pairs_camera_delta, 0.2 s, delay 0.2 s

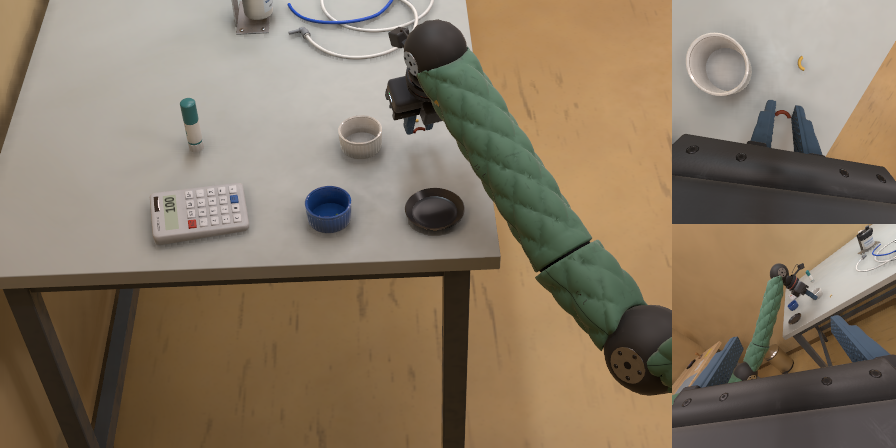R 652 -315 1578, -98 19 4, -4 -36 93, 110. L 130 -158 1762, -5 40 91, 96 -24 15, 21. Camera 1204, -6 -70 -71

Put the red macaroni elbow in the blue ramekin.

R: position x=+0 y=+0 z=+1 | L: position x=-64 y=+40 z=-52 rotation rx=-0.1 ry=-0.1 rz=-0.1 grip=-1
